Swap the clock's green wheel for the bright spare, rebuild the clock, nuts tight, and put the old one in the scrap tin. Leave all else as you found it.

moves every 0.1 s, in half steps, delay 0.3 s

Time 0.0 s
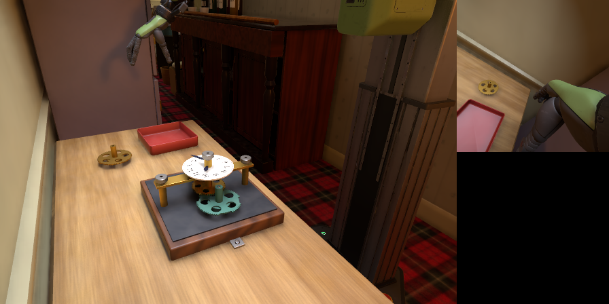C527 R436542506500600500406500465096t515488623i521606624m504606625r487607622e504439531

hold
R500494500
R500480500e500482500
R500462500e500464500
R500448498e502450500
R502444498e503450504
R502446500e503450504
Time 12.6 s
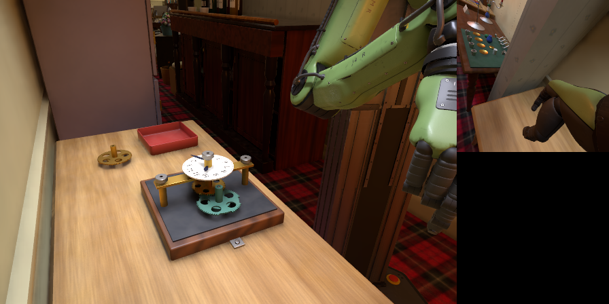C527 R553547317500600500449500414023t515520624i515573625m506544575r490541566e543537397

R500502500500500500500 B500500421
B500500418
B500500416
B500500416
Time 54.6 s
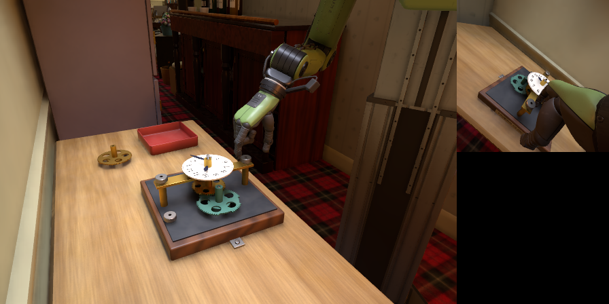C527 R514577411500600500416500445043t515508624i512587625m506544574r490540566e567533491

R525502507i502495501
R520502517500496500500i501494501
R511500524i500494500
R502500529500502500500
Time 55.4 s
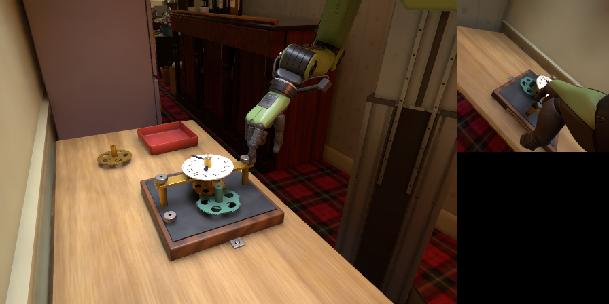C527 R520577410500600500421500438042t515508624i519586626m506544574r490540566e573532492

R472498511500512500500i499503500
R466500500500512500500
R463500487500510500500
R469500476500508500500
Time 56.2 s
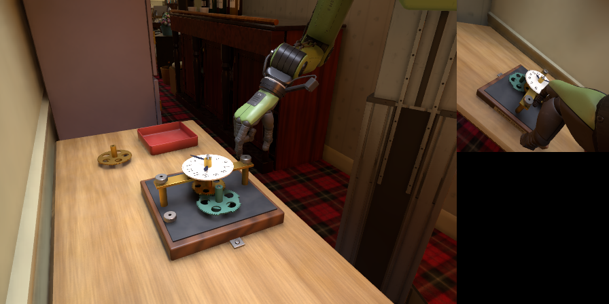C527 R513577413500600500415500447041t515508624i515585626m506544574r490540566e566531494

R501500496
hold
hold
R507500505
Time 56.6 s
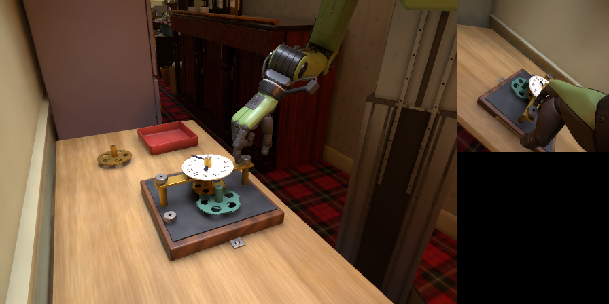C527 R512577408500600500416500445041t515508624i515585626m506544574r490540566e567535487

R513500508500498500500
R518500500500494500500
R521500493500492500500
R525500493500492500500i501496500
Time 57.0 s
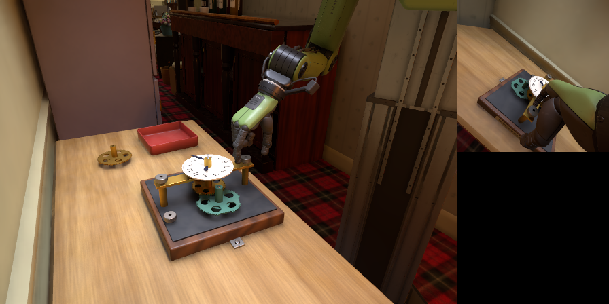C527 R513577408500600500417500445041t515508624i515585626m506544574r490540566e568535487

R526500499500492500500i501494500
R523500509i501493500
R518500520i501493500
R509500527i500493500
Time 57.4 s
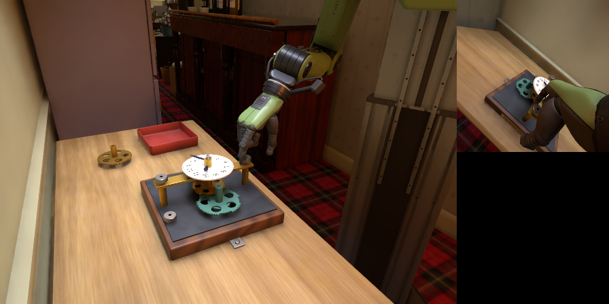C527 R516577407500600500419500441044t515508624i514590625m506544574r490540566e571535487

R500500530502504500500i499493500
R488502531502508498500
R476502529502510498500i495497499
R470500516500510500500i497502500
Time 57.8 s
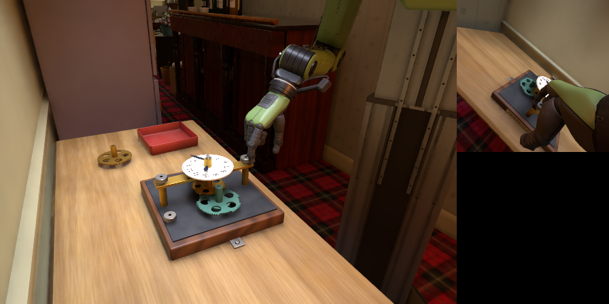C527 R520577410500600499421499439043t515508624i519587625m506544574r490540566e574533491

R471500502500510500500i497505500
R477500489500508500500i499505500
R482500480i499506500
R491500475500500500500i500506500
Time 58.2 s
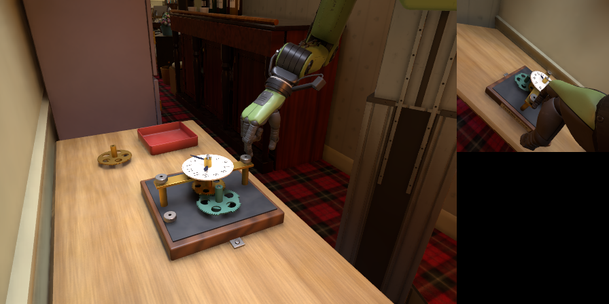C527 R517577415500600500418500443039t515508624i515579625m506544574r490540566e569530496

R500498472500496500500i501505500
R509498473500492500500i502503500
R519498476500490500500i503500500
R526500487500490500500i503497501
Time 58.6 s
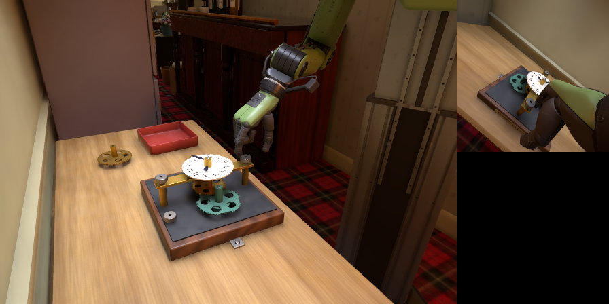C527 R513578412500600500416500446041t515508624i513585625m506544574r490540566e567532492

R527500497500492500500i502496501
R523502509500494500500i501495501
R518500516i500495500
R511500524i499494500
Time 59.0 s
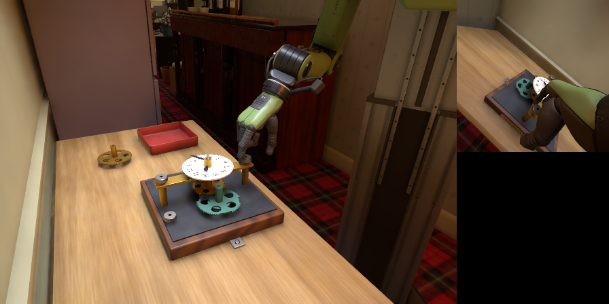C527 R516577407500600500419500441044t515508624i515590625m506544574r490540566e571535487

R502500529500502500500
R490502529500506500500i498496500
R478502529500510500500
R469502522500512500500
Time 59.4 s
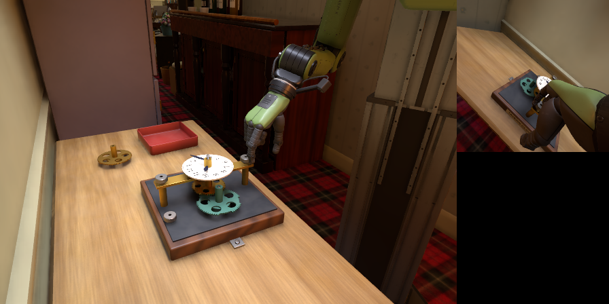C527 R520577409500600500421500439043t515508624i518587626m506544574r490540566e574533490

R468502510500512500500i496505500
R473500492i496507499
R480500479502506500500i497508499
R487498472500502500500i498506499
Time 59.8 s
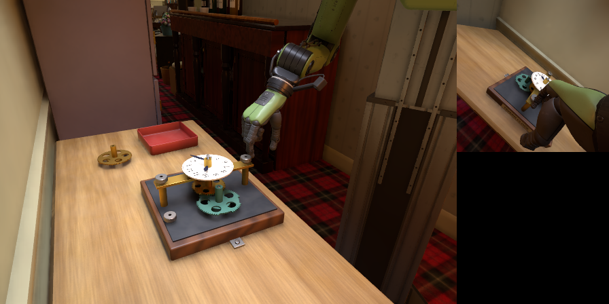C527 R518577415500600500418500442038t515508624i517578626m506544574r490540566e569529496

R497498473500498500500i500505500
R508498473500492500500i501503500
R515500476500490500500
R522500483500490500500i503498501
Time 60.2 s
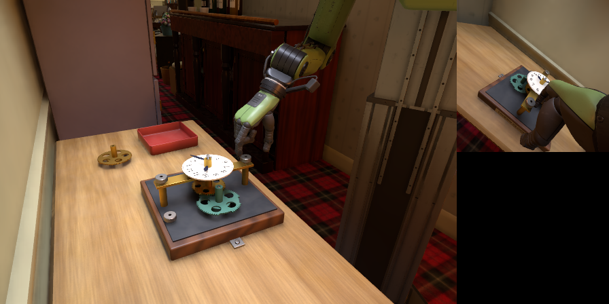C527 R514577412500600500416500446042t515508624i512585625m506544574r490540566e567532492

R525500493500492500500i502496501
R524500505500494500500i502495501
R520500515500496500500i501495500
R513500524i500494500
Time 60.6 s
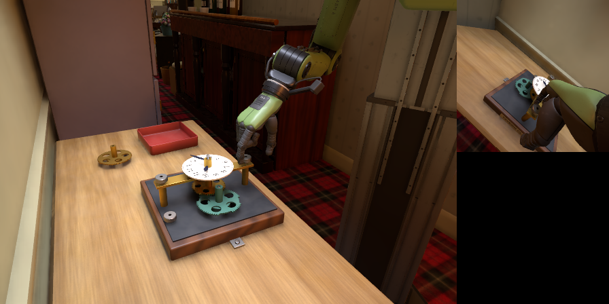C527 R516577407500600500419500441045t515508624i513591625m506544574r490540566e571535487

R504500529500502500500i500493500
R494500530500506500500i498493500
R484502532500510498500
R472502527500512498500i494496500
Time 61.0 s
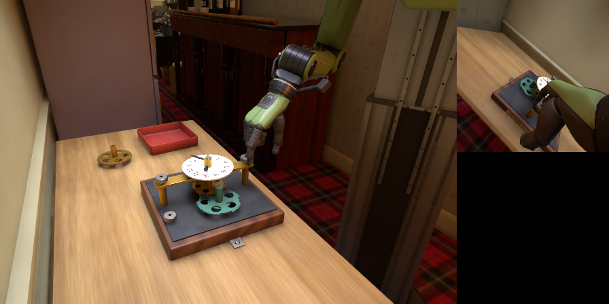C527 R520577409500600500421500439044t515508624i517589625m506544574r490540566e574533490

R466502514500512500500i496502500
R468500496502510500500i497505500
R478500485i498505500
R487498476i500504500
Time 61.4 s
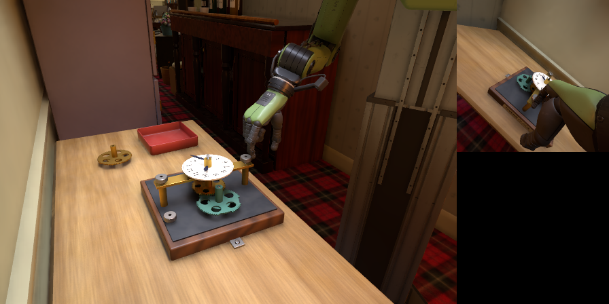C527 R519577414500600500418500442038t515508624i516578625m506544574r490540566e570530496

R495498475500498500500i502503500
R503498474498494500500i503502500
R513498475500492500500i503499500
R522500483500490500500i502497500
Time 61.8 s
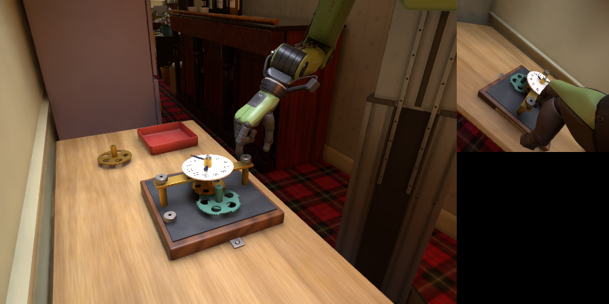C527 R514578412500600501416501446041t515508624i512585625m506544574r490540566e567532492

R525500491500490500500i501495500
R526500503500492500500
R523500513i500495500
R514500520
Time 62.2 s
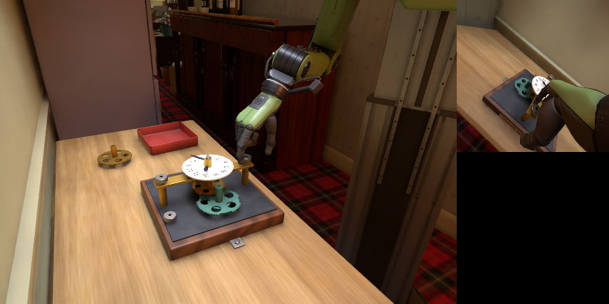C527 R515577407500600500419500442044t515508624i516589625m506544574r490540566e570535487

R505500525500502500500i499497500
R494502528500504500500
R489500527500506500500i497503500
R493500521i497505500
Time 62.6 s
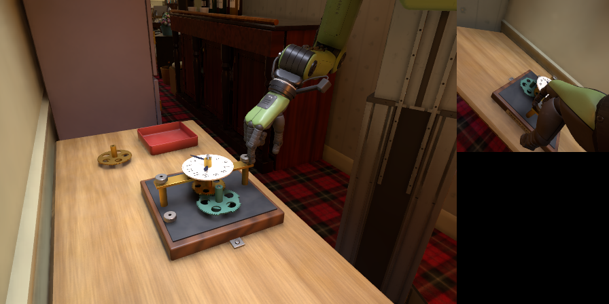C527 R520577409500600500421500439041t515508624i517584625m506544574r490540566e574533490

R498502516i498507500
R487500508500506500500i499505500
R469498502500512500500i500502500
R463500489500512500500i501500500
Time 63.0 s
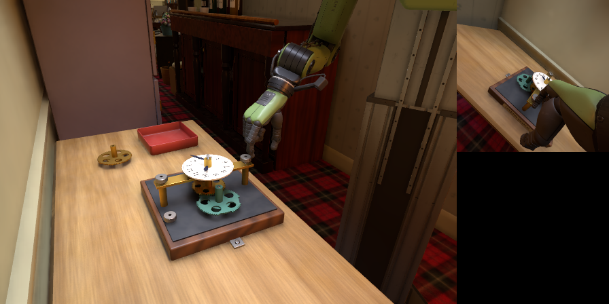C527 R519577414500600500419500441040t515508624i515581625m506544574r490540566e571530496

R465502473500508500500
R479500461500502500500
R493498459500496500500
R501498474
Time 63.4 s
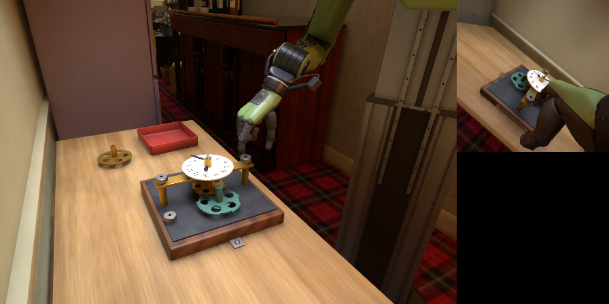C527 R515577415500600500416500446042t515508624i514586625m506544574r490540566e566529496

hold
R500500500
hold
Rt500505500i500496500
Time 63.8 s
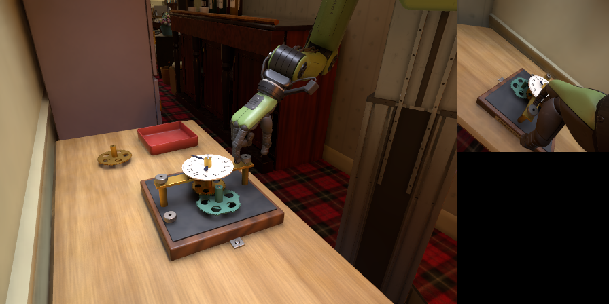C527 R512577408500600500416500445042t515508624i515585625m506544574r490540566e567535487

R495500495500502500500t500507501i500492500
R487498490t501511500i501490500m500500499r500500499
R483498488500504500500t500502500i500498500m499500500r500500501
R483498488t500502500i500496500
